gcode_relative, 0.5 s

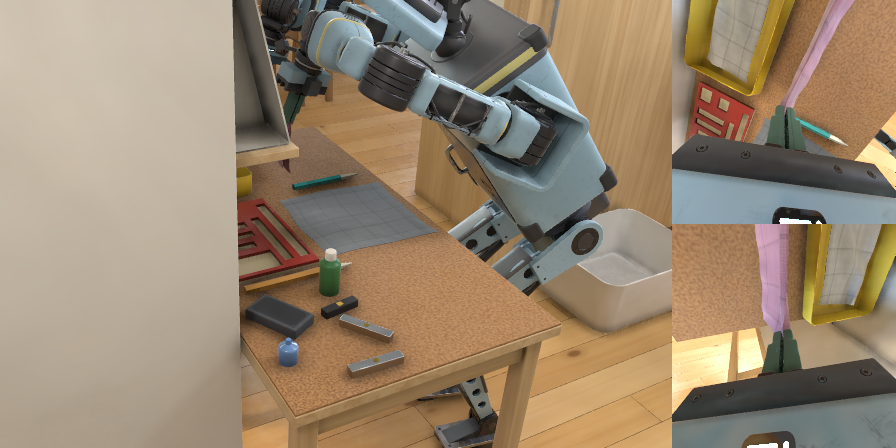R 554 -246 154, 32 -1 -95, 87 40 29, 2. L 509 -40 155, 33 -6 -94, -87 -40 -28, 2. Base. Camera 845 1503 796, -25 -83 -50, -96 26 4

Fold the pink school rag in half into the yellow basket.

T1 G91 G1 X70.2 Y15.5 Z0.5 A-3.4 B-7.4 C-0.4 S0.0
T2 G91 G1 X67.5 Y13.4 Z-0.1 A0.9 B-6.4 C1.1 S0.0
